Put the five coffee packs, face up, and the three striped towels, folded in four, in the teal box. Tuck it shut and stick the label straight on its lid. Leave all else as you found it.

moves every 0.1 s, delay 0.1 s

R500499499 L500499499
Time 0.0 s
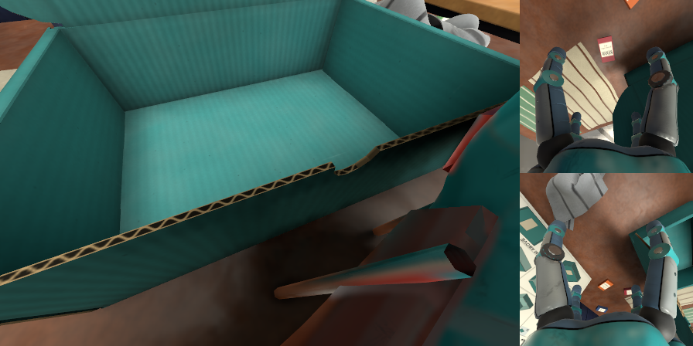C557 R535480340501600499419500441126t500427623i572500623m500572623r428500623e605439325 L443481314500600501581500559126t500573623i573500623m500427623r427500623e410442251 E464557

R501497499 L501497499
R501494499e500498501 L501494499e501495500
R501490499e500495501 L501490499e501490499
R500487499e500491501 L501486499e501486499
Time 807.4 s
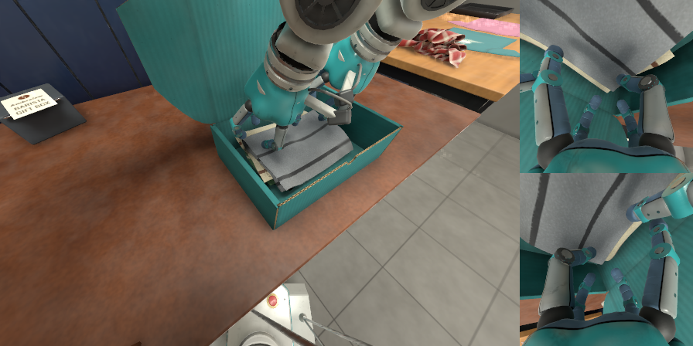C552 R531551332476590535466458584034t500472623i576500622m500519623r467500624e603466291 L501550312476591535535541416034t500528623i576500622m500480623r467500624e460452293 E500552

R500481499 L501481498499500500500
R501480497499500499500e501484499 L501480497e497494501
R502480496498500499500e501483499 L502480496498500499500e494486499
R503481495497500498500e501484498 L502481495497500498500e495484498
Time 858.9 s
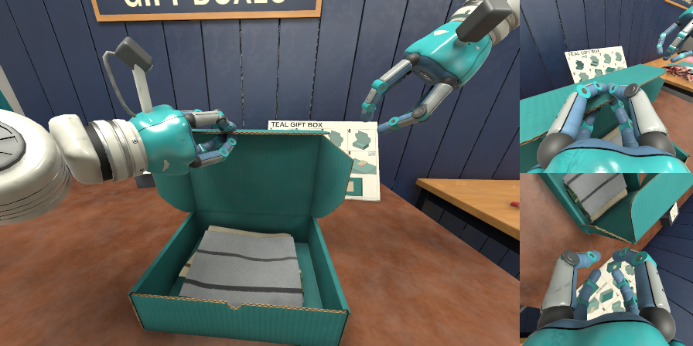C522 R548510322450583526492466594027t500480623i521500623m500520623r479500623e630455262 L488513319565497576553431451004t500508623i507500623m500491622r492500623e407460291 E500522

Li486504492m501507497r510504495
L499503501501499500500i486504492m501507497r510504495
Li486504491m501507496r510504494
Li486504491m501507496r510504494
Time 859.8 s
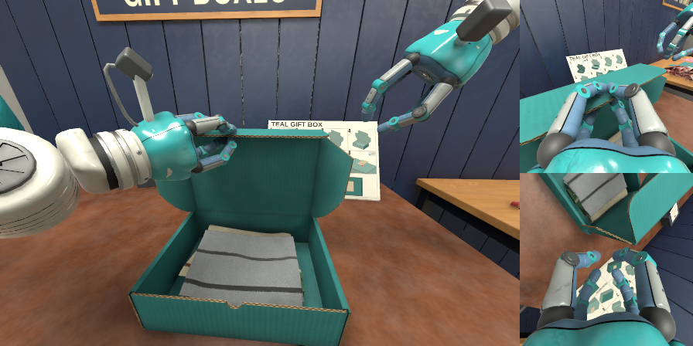C522 R548510322450583526492466594027t500480623i521500623m500520623r479500623e630455262 L488514319565493575553433448006t500510623i509500623m500490622r491500623e407463291 E500522

L499507503503499500500t500503500i503500500m500496500r496500500e493519500
L500507504503500501500t500503499i503500499r496500500e495516500
L500507504504500501500t500502499i502500499m500499500
L500508504504500500500t500502499
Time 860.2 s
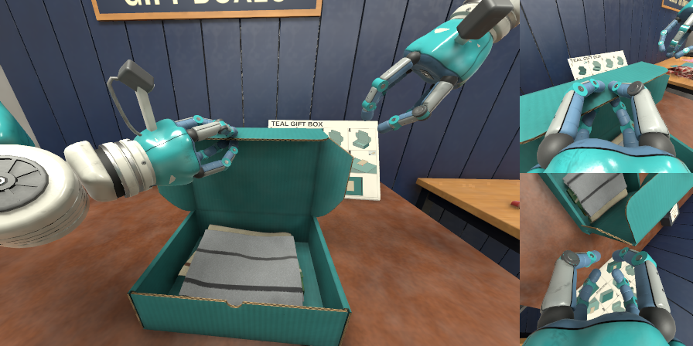C522 R548510322450583526492466594027t500480623i521500623m500520623r479500623e630455262 L488516321565489575553436445014t500513623i513500623m500486622r487500623e405470292 E500522

L500508504503500500500t500501500
L500508504503500501500
L500507505503499501500
L500507505503499500500t500499500
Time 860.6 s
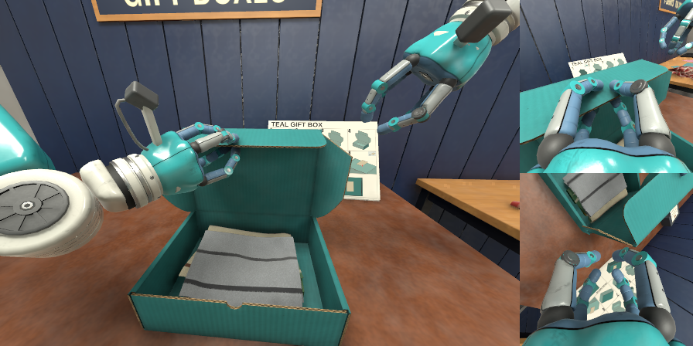C522 R548510322450583526492466594027t500480623i521500623m500520623r479500623e630455262 L488519322565484574553439441015t500515623i515500623m500487622r486500623e406473292 E500522

L499507505503500500500i497500499
L499507505503500501500
L499507506503499501500t500499500i496500499
L499507506502499500500
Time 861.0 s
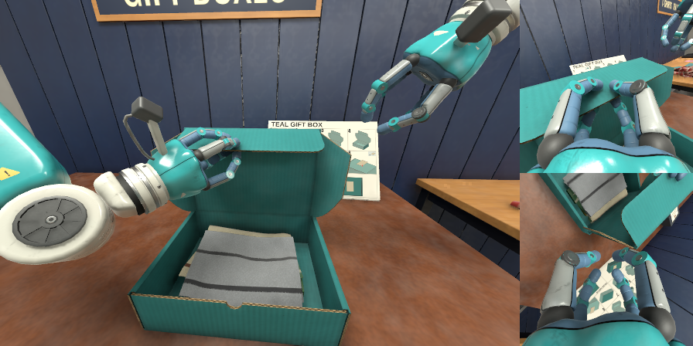C522 R548510322450583526492466594027t500480623i521500623m500520623r479500623e630455262 L488521324565480573553442437015t500515623i516500623m500487622r486500623e407476293 E500522

L499506505502500500500t500498500i495500498
L499506504502500501500i494500498
L499505504
L499504503500499500500t500499499i493500497
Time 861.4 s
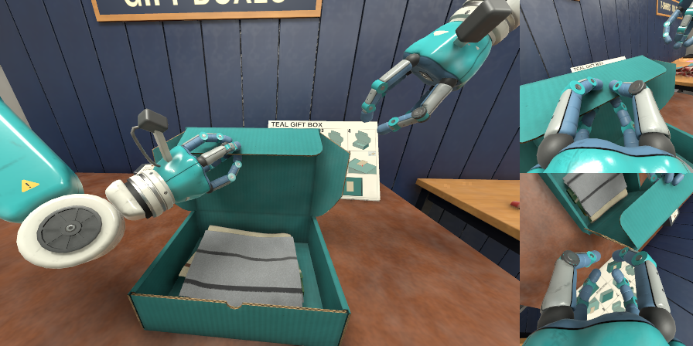C522 R548510322450583526492466594027t500480623i521500623m500520623r479500623e630455262 L488522326565477572553445435014t500514623i516500624m500487622r486500623e408478293 E500522

L499503502500499500500i492500497
Li492500496
Li491500496
Lt500501500
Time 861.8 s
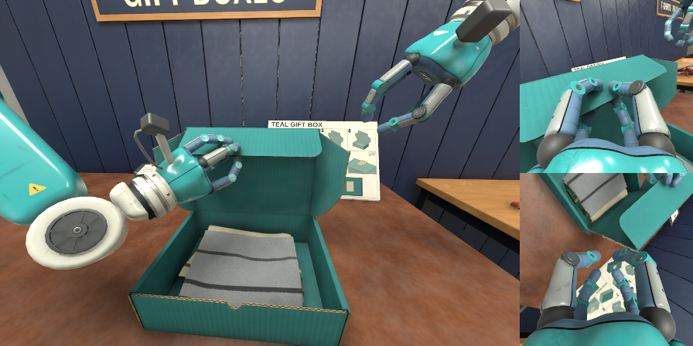C522 R548510322450583526492466594027t500480623i521500623m500520623r479500623e630455262 L488522326565476572553445435013t500513622i515500624m500487622r486500623e408479293 E500522

hold
Li491500495e492509497
L500503500i490500495e477521491
Le472528487
Le474530485
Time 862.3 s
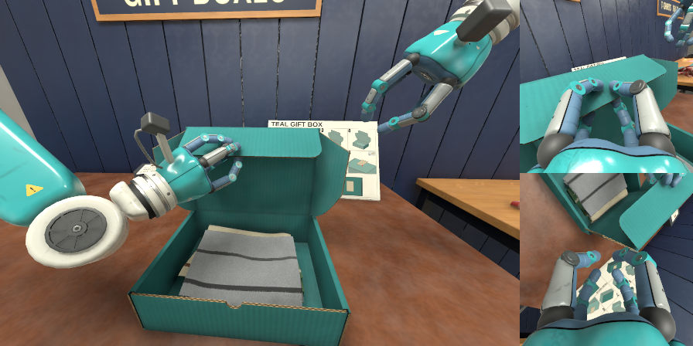C522 R548510322450583526492466594027t500480623i521500623m500520623r479500623e630455262 L488522326564476573553445435014t500514622i515500623m500487622r486500623e401486290 E500522

Li490500495e476529484
Le478530482
Le480532480
Le483533479
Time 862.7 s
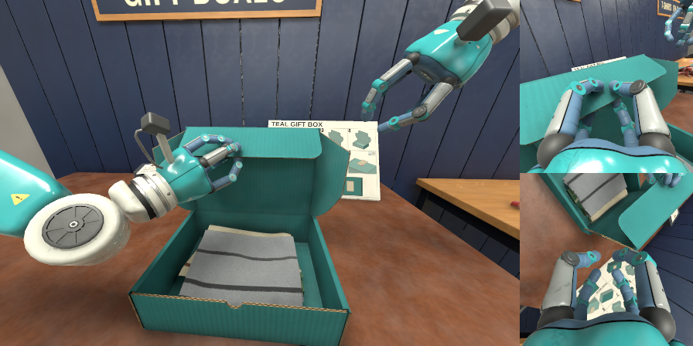C522 R548510322450583526492466594027t500480623i521500623m500520623r479500623e630455262 L488522326564476573553445435014t500514622i513500623m500487622r486500623e391498282 E500522

L499503500499501501500e486531479
Le489531478
Le492533477
L500502500e495534476
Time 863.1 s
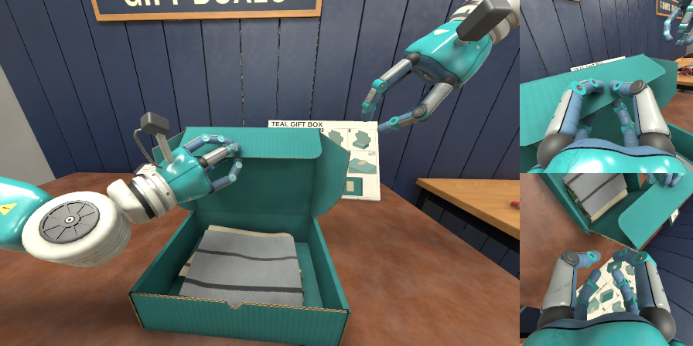C522 R548510322450583526492466594027t500480623i521500623m500520623r479500623e630455262 L488522326565476572553445435014t500514622i513500623m500487622r486500623e386511273 E500522

Le498533475
Rt500495500i505500500m500505500r495500500 L500502500499500500500t500505500i498500496m500494500r494500500e500529477
R501500500t500486500i513500500m500514500r487500500 L499500499497500500500t500514501i509500498m500485501r484500500e499515487
R501501501499500500500t500479500i521500500m500521500r479500500 L499497497494500500500t500522501i521500498m500477501r476500500e497501496
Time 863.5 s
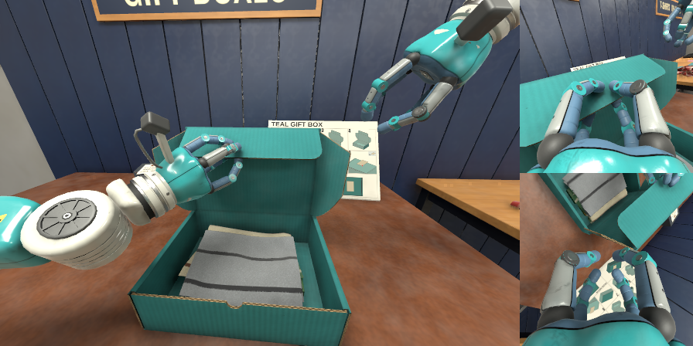C522 R548510322450583526492466594032t500477623i523500623m500523623r477500623e630455262 L488522326565477573553445435020t500517622i514500622m500484622r483500623e385522265 E500522

R501500502t500476500i525500500m500525500r475500500 L499493495492500501500t500526501i532500499m500473501r473500501
R501500502499501500500r482500500 L499490494490499501500t500522500i536500498m500476500r477500500
R501501502499501501500 L499488493488500500500i531500497
R502502502499500501500 L500487492487500500500i521500496
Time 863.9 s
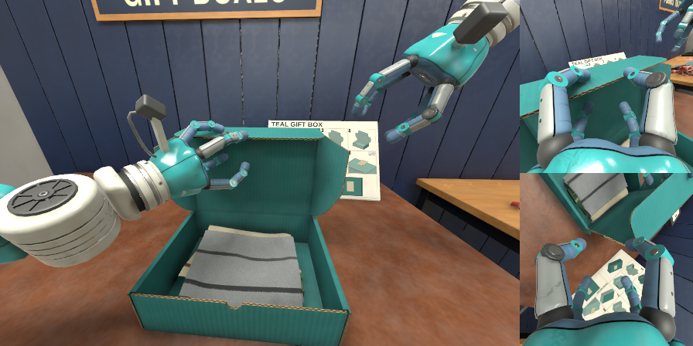C522 R549511323450583525493468594082t500452623i547500624m500547623r453500623e630455262 L488519324565487575553437444077t500546624i548500621m500456624r455500624e383516267 E500522

R502501502499500501500 L500487493487500501500i509500499
R502501502499501501500 L500486495486500501500i494500503
R502501502498501500500 L499487496486500500500i489500505
R502501502498501500500 L498487497487500500500
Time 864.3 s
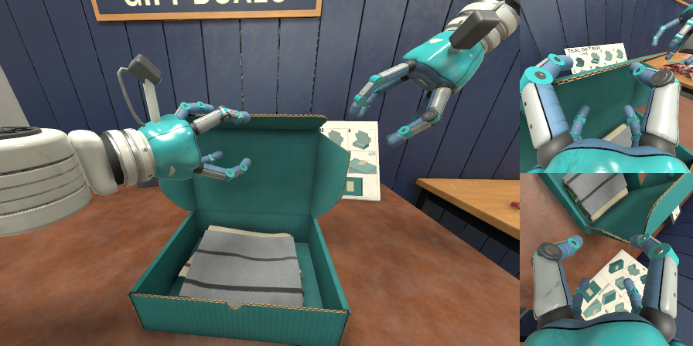C522 R550512324449583524494469595086t500450623i550500623m500550623r451500623e630456263 L488514321565504576554427458085t500549623i558500620m500451623r451500623e381505272 E500522

R502502503499501501500 L498487497487500501500i494500502
R503502504498501501500 L497486495487500501500
R503503504498500501500 L494485490488500501500
R502503504498500501500 L490484485490500500500
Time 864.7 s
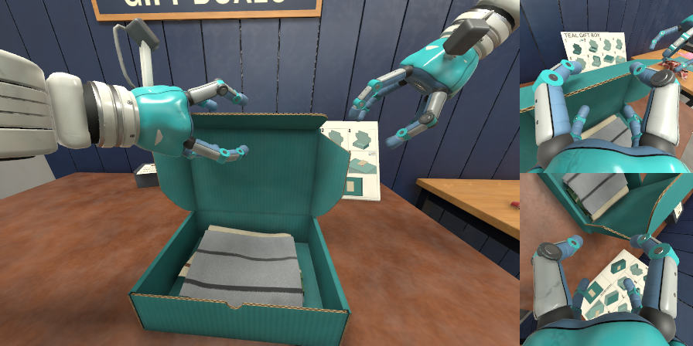C522 R551514326448583522496472596086t500450623i550500623m500550623r451500623e629458264 L486510320565519574555421473085t500549623i551500623m500451623r450500623e379492275 E500522

R502503503498501501500 L487486483492500500500
R502503503498501501500 L486488484493500500500e486489488
R502502503498501501500 L486490490493500500500e487521482
R501502502498501501500 L485493497492500499500e489540478
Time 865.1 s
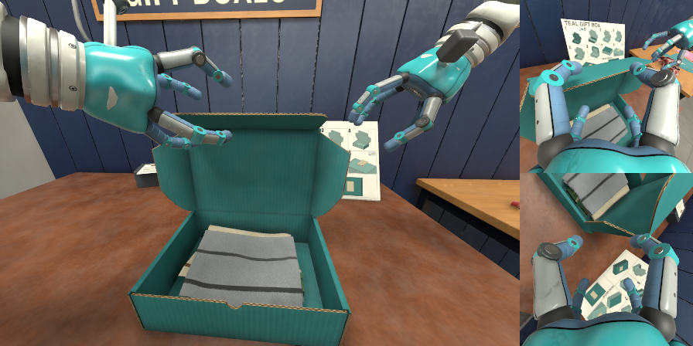C522 R552516328447583519497475597086t500450623i550500623m500550623r451500623e629459265 L481504313564528571555418483085t500549623i550500623m500451623r450500623e373490270 E500522

R500502502 L483495499491499498500e491530480
R500501502499501501500 L482495500490498497500e488503484
R501502502 L480496500488498497500e483484484
R501501502499500501500 L479496501488497497500
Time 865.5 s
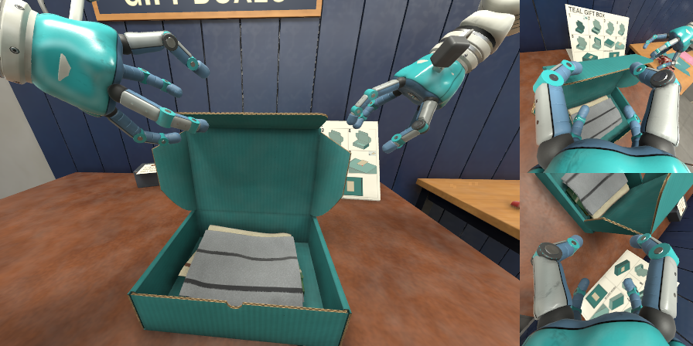C522 R552517329446582518499478597086t500450623i550500623m500550623r451500623e629460266 L473503313564537567553415497085t500549623i550500623m500451623r450500623e367493262 E500522

R500501501 L480496501488497496500
R500501501499501500500 L481495501487497496500
R500501501499501500500 L481496500487497496500
R500501501499500501500 L482497501488497496500
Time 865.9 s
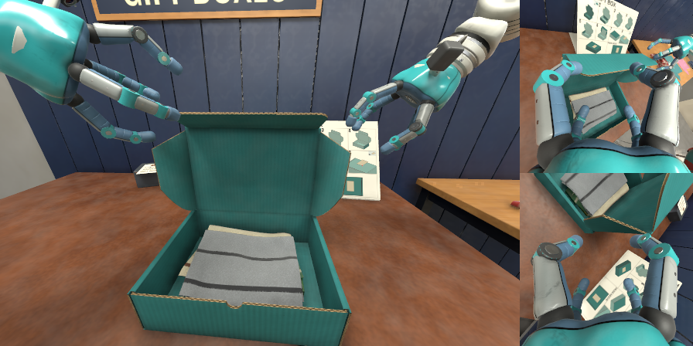C522 R552518330446582517500479598086t500450623i550500623m500550623r451500623e628461266 L464502314564546562548414516085t500549623i550500623m500451623r450500623e362483255 E500522

R501501501499500501500 L482497501488496496500
R501501501 L483497501487496497500
R500501500499501500500 L484497501487497497500
R500501500 L485497502488497496500
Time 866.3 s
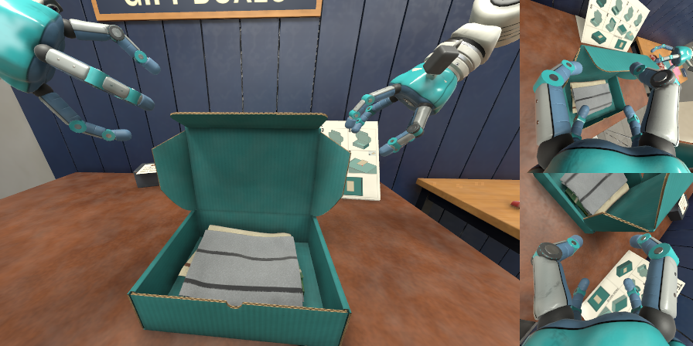C522 R552519331445582516500481598086t500450623i550500623m500550623r451500623e628462267 L456501314563554555542416535085t500549623i550500623m500451623r450500623e359476249 E500522

R500501501499500501500 L486498502488497496500e497497493
R500502501499500501500 L488498501487497497500
R500502502499501500500 L490499502487497497500
R500503501499501500500 L490500504488496497500
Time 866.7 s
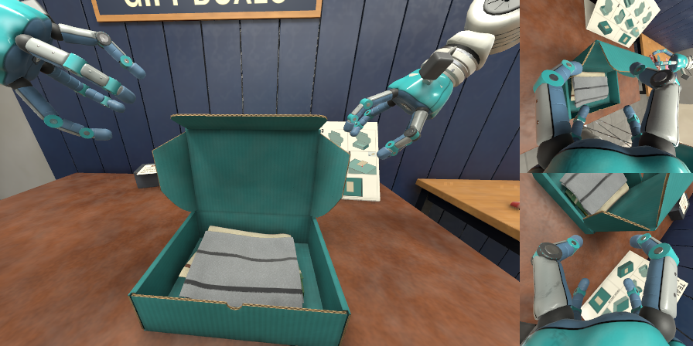C522 R552521331445582515501482598086t500450623i550500623m500550623r451500623e628463268 L450502315564561547535423553085t500549623i550500623m500451623r450500623e358475247 E500522

R500502501499500501500 L490502506488496497500
R500501501499500501500 L491503508487496498500
R499501501498501501500 L492504509487496498500
R499502501 L493505511488495498500
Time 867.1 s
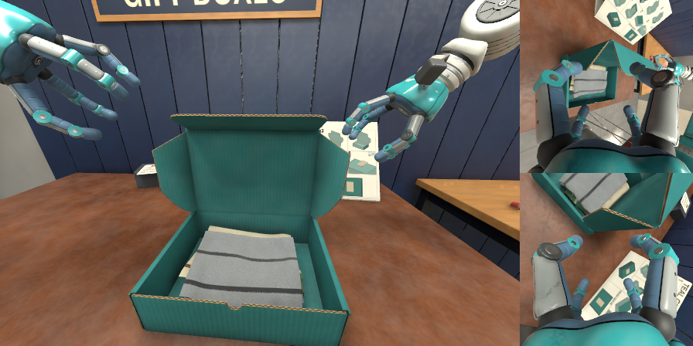C522 R552522332444582514502484599086t500450623i550500623m500550623r451500623e627465269 L446503318564567539528433569085t500549623i550500623m500451623r450500623e359476249 E500522

R499502501 L493506512488495498500
R499502500499500500500 L493506512487495499500
R499503500 L494507513487496499500
R499503501499501501500 L494508514488496499500
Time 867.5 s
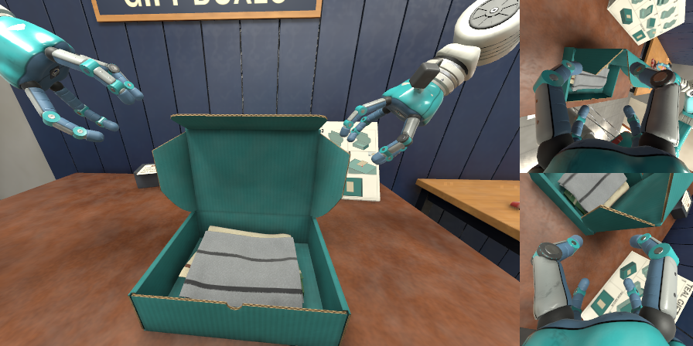C522 R551524333444582513503486599086t500450623i550500623m500550623r451500623e626466270 L443507324563572529521448582085t500549623i550500623m500451623r450500623e362479255 E500522

R499503501498501501500 L494510514488495499500
R499503501 L495510515488495499500
R498503501499500501500 L497512516487496499500
R497504501498501501500 L498513516487496500500
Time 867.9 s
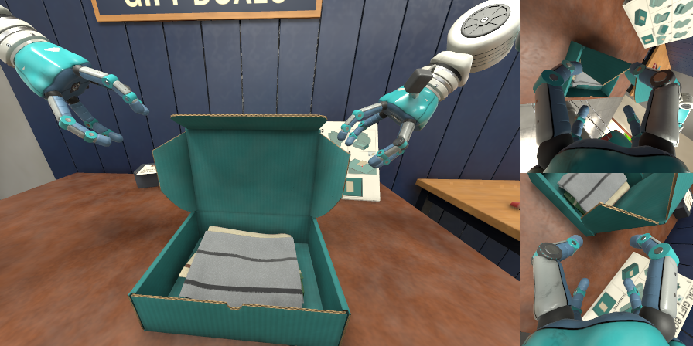C522 R551526333443581512504488599086t500450623i550500623m500550623r451500623e626467271 L441512330563575519515464592085t500549623i550500623m500451623r450500623e366482262 E500522

R497505501497501501500 L498515516488497500500
R497507501497501501500 L500516515489497500500e515507518
R497507502498501502500 L503518513490498500500e515505517
R497508502498501502500 L504519512491499500500
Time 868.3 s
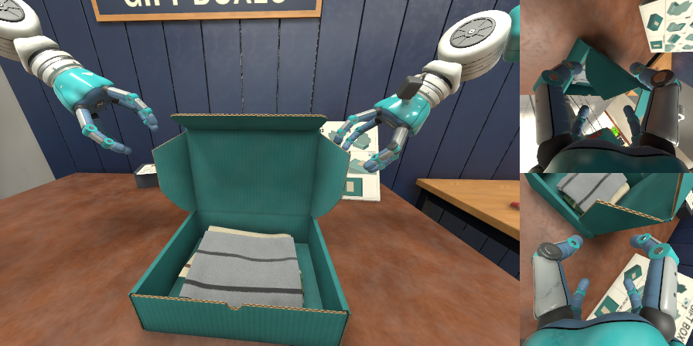C522 R550529334441581509505493600086t500450623i550500623m500550623r451500623e624470273 L441519337562578508510482598085t500549623i550500623m500451623r450500623e373485271 E500522

R496507501497501501500 L505520511492499500500
R495507501497501501500 L506520509493499500500
R495508501498501501500 L507520508494499501500
R496507501498501501500 L507517507496499501500
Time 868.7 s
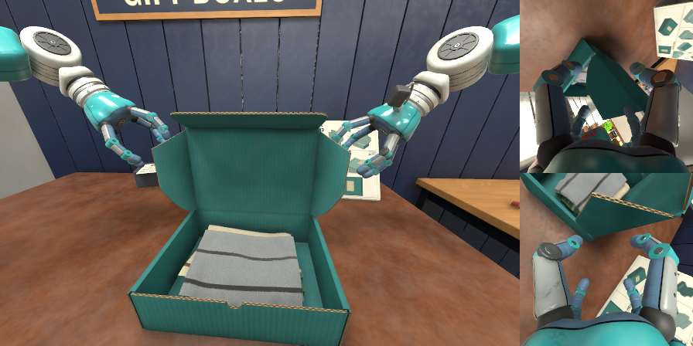C522 R548532335440580507507497600086t500450623i550500623m500550623r451500623e622472275 L443528342562578499509494599085t500549623i550500623m500451623r450500623e381489277 E500522

R497505501498501501500 L506514506497500501500
R497503500499501501500 L504510504497500500500
R498501499 L503506502
R499500499
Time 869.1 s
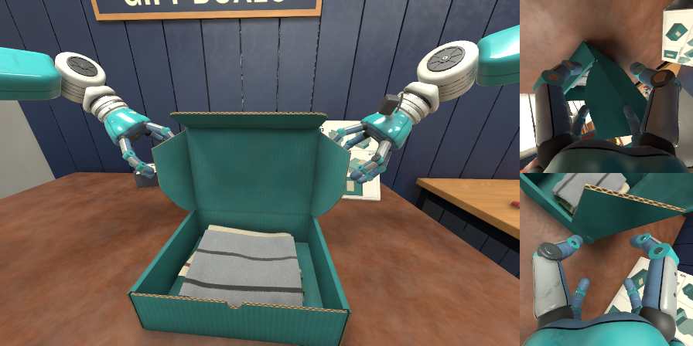C522 R546535336439579506508499600086t500450623i550500623m500550623r451500623e621474276 L446534344562578495509500600085t500549623i550500623m500451623r450500623e385492280 E500522

R500499499499500500500 L500500499
R500499499
hold
hold
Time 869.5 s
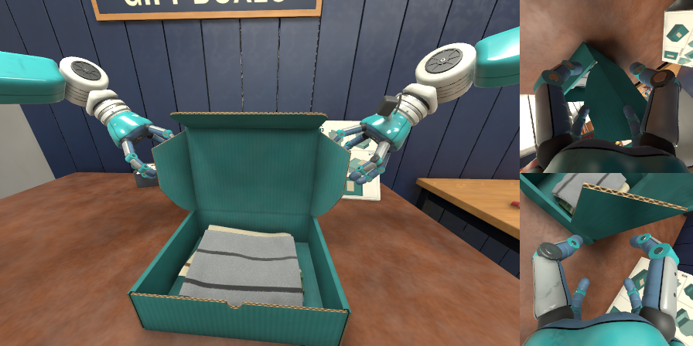C522 R546535336439579505508500600086t500450623i550500623m500550623r451500623e621474276 L446535344562578495509500600085t500549623i550500623m500451623r450500623e385492280 E500522

R499498500 L501497500
R498498502e497497501 L502497502
R497499503 L504497503
R496499504 L505497502
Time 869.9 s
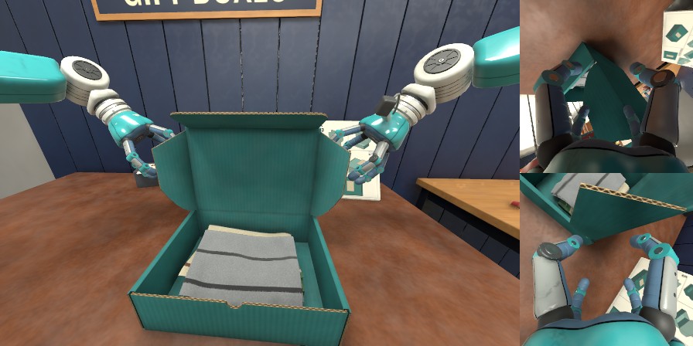C522 R545536336439579505508500600086t500450623i550500623m500550623r451500623e620474277 L446535345562578495509500600085t500549623i550500623m500451623r450500623e386492281 E500522

R493499502 L507497500
R492498500 L509497499
R492498499 L509498498
R491498499 L509498498
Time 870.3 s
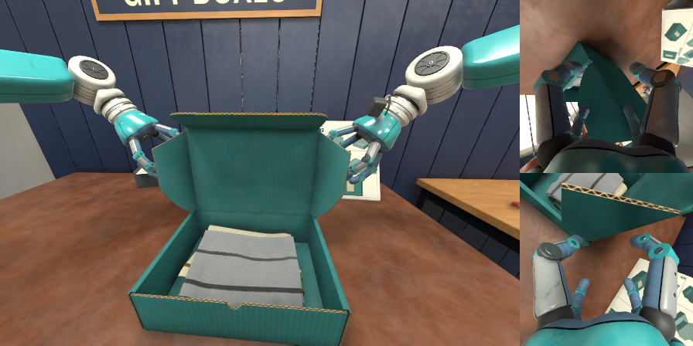C522 R542536337439579505508500600086t500450623i550500623m500550623r451500623e618474279 L450535346562578495509500600085t500549623i550500623m500451623r450500623e388492282 E500522

R491499498 L509498497
R491499498 L509498497
R491498498 L508499496
R491498498 L508499496
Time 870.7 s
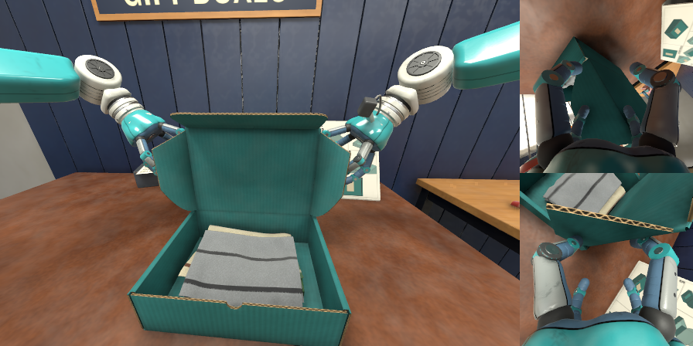C522 R538536337439579505508500600086t500450623i550500623m500550623r451500623e616474280 L454534345562578495509500600085t500549623i550500623m500451623r450500623e389493282 E500522

R491498497 L508499495
R491498495 L508498494
R492498494 L507498493e498497500
R493498493 L506498493
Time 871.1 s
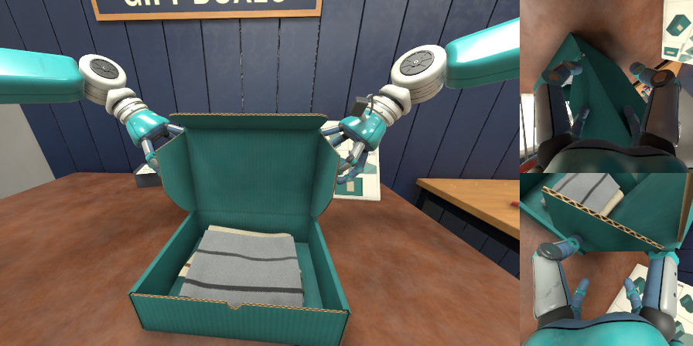C522 R535536336439579505508500600086t500450623i550500623m500550623r451500623e615474281 L457534343562579495509500600085t500549623i550500623m500451623r450500623e388492282 E500522

R494498493 L505497492m500499500
R495498492 L504498491
R496498491 L503498490
R496499490501500500500 L502499490
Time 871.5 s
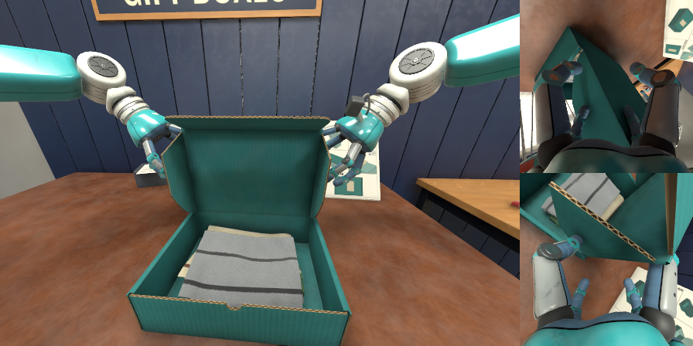C522 R532535333439579505508500600086t500450623i550500623m500550623r451500623e615473280 L459534340562579495509499600085t500549623i550500623m500451623r450500623e386492281 E500522

R497500490e502494498 L501499490
R498500490501500500500 L500499490501499500500
R498499490502500500500 L500500490502499500500
R499500490502500500500 L500500489502500500500
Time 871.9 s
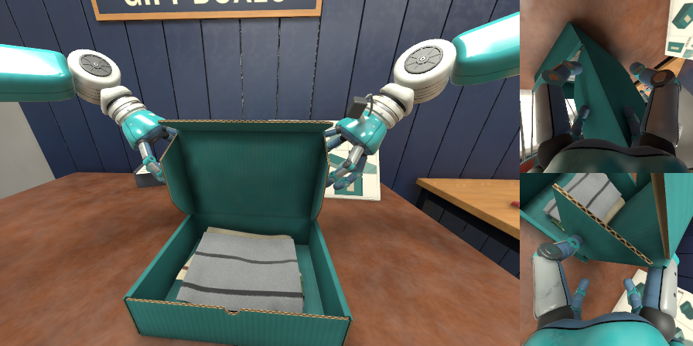C522 R531536329439579506508498600086t500450623i550500623m500550623r451500623e616471279 L459534336562579496508498600085t500549623i550500623m500451623r450500623e383492278 E500522

R499501490502500500500 L500500490502500500500
R498501490502500500500 L500500491502500500500
R499500491502500500500 L500500491502500500500m500499501
R500500492502500500500 L500500492502500500500
